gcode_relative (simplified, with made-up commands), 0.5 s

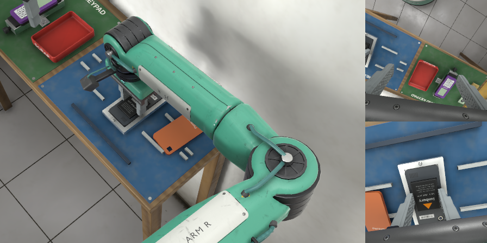R 576 -64 31, 0 0 -100, 30 95 0, 42. L 532 176 232, 0 0 -100, 0 100 0, 110. Camera 122 -379 919, 46 19 -87, 48 -87 6

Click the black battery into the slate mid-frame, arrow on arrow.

T1 G91 G1 X0.3 Y0.3 Z-2.4 A0.0 B0.0 C0.0 S36.7
